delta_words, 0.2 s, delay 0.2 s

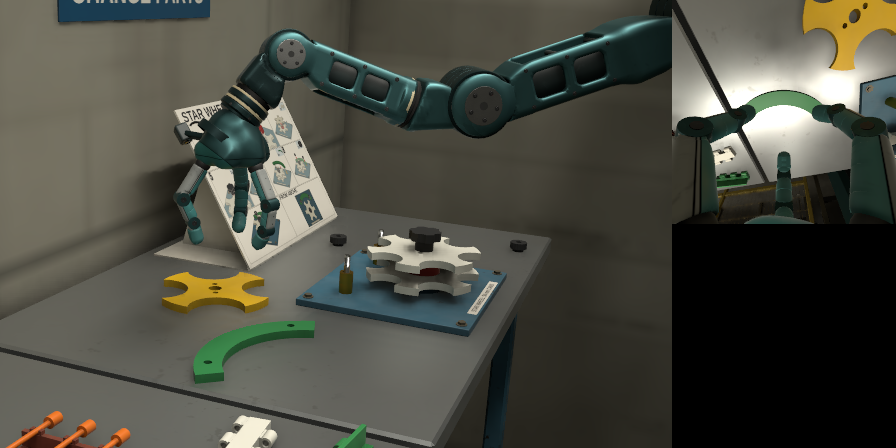R -123 324 1134, 0 100 0, 91 0 41, 76, tips 0 -46 152, 40 23 152, -40 23 153. Base. Camera 485, 1 26 97, 100 -5 0

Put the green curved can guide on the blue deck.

R left 1 down 4 tipaway 0 open 1t500500500i500500500m501500500 B500500500
